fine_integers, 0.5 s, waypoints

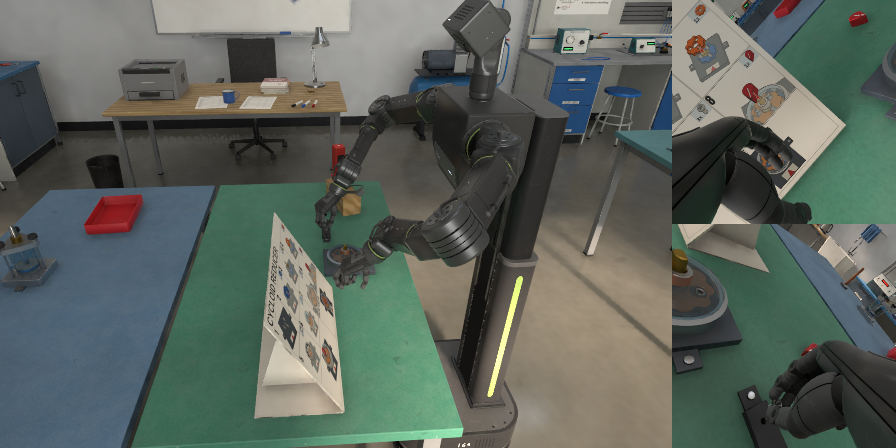R 441 -193 48, 0 0 -100, 87 50 0, 4, tips 13 31 104, 20 48 105, 5 48 105, -8 34 50, -18 34 45. L 396 184 89, 0 0 -100, -98 19 0, 42, tips 12 -12 104, 20 -67 105, 5 -67 105, -8 -34 55, -18 -33 50. Base. Camera 520 1141 854, -7 -86 -51, -100 8 0
44091,-19279,4769,15724,27182,50,388,1282,3125,10408,1950,4791,10509,480,4754,10478,-823,3443,4984,-1828,3397,4548,39633,18367,8902,20018,-24174,-3,4217,1218,-1219,10440,1980,-6695,10529,535,-6697,10531,-810,-3427,5538,-1753,-3311,4990,0,0,0

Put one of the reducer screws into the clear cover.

42208,-8120,9414,14687,27759,36,0,1364,3656,10227,1897,4517,10421,479,4581,10428,-827,3453,4961,-1808,3401,4553,39648,18396,8893,20016,-24173,1,4222,1230,-1212,10441,1980,-6712,10530,532,-6647,10536,-812,-3431,5483,-1734,-3314,4999,-4,2,0
